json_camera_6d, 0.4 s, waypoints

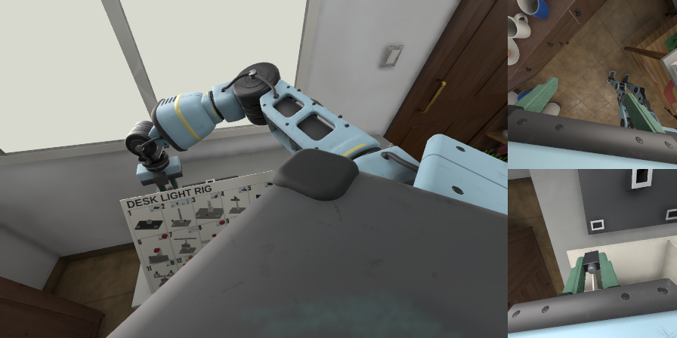R -273 75 600, 1 73 69, 94 -24 25, 23. L -558 321 -14, 0 73 68, 66 -51 55, 110. Base. Head -49 43. Camera 1440, 0 -73 -68
{"right": {"position": [-0.273, 0.075, 0.600], "rotation": [-0.344, -0.643, 0.685, 0.939, -0.240, 0.247], "gripper": 0.023}, "left": {"position": [-0.558, 0.321, -0.014], "rotation": [-0.753, -0.451, 0.480, 0.658, -0.513, 0.551], "gripper": 0.110}, "base": [0.000, 0.000, 0.000], "head": [-0.851, 0.751]}

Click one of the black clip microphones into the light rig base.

{"right": {"position": [-0.267, 0.113, 0.676], "rotation": [-0.287, -0.659, 0.695, 0.958, -0.198, 0.208], "gripper": 0.000}, "left": {"position": [-0.559, 0.321, -0.014], "rotation": [-0.753, -0.450, 0.480, 0.658, -0.513, 0.551], "gripper": 0.110}, "base": [0.000, 0.000, 0.000], "head": [-0.849, 0.751]}
